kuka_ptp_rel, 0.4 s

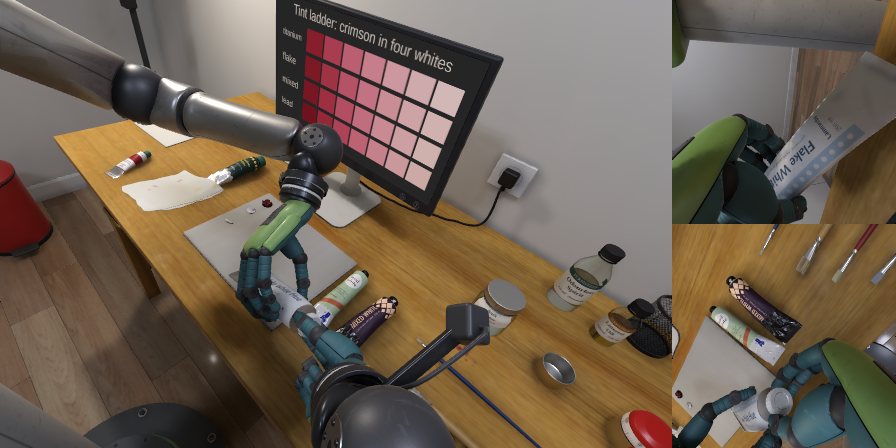R joints 64 61 -92 118 81 -39 123, 425 -96 165, -11 94 -33, 40 -26 -88, 19, tips 12 29 124, 24 64 126, 6 63 125, -10 43 56, -22 42 51. L joints 47 24 -62 87 107 -85 -138, 414 -35 138, 4 -70 -72, 100 9 -3, 40, tips 16 -20 124, 20 -75 125, 4 -74 125, -12 -72 122, -28 -71 109. Camera 324 -261 520, 41 61 -68, 89 -44 13

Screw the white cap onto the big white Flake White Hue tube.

R: PTP_REL {A1 2.16, A2 -3.39, A3 1.11, A4 -4.19, A5 10.75, A6 -10.72, A7 6.21}
R: GRIP(3.6)
R: SET_thumb({thumb_x 1.0, thumb_y 0.0, thumb_z -0.2})
R: SET_index({index_x 0.1, index_y -1.2, index_z -0.4})
L: GRIP(24.6)
L: SET_thumb({thumb_x -1.2, thumb_y -0.1, thumb_z -0.4})
L: SET_middle({middle_x 0.6, middle_y -0.8, middle_z 1.0})
L: SET_ring({ring_x -0.3, ring_y 1.2, ring_z 0.2})
